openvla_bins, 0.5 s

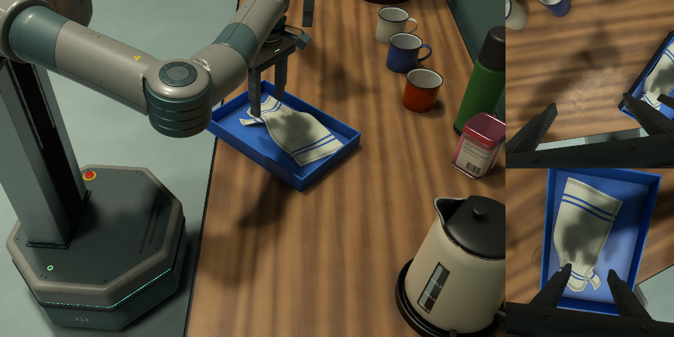R 35 -152 1211, 1 71 71, -69 51 -50, 70. L 136 -400 1292, 0 71 71, -8 70 -71, 128. Camera 1624, 0 -71 -70

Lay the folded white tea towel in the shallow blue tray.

116 120 142 128 128 128 139 128 128 128 128 128 128 255
